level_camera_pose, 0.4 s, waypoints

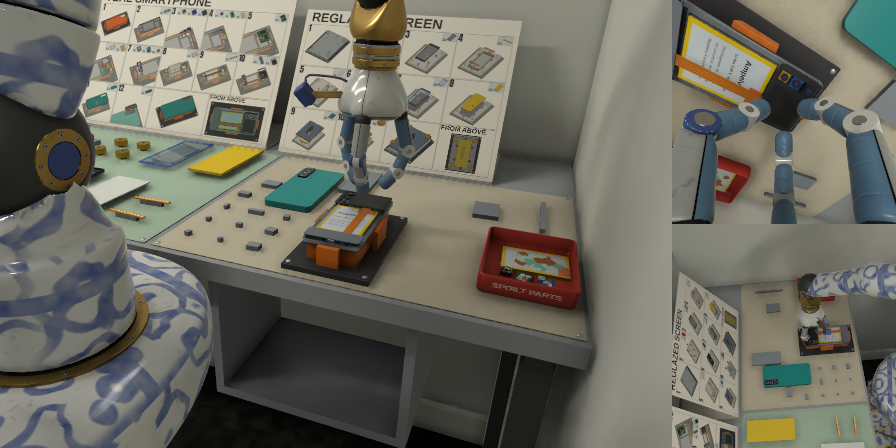R 52 250 685, 0 100 -1, 35 1 94, 30, tips 0 -23 147, 20 12 147, -20 11 146. Base. Camera 324, 1 42 91, 100 -3 0
R513562421500600499535501594030t500500500i500500500m500500500 B500500500

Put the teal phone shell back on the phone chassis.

R512562423500600499532502595041t500495500i506503500m496503500
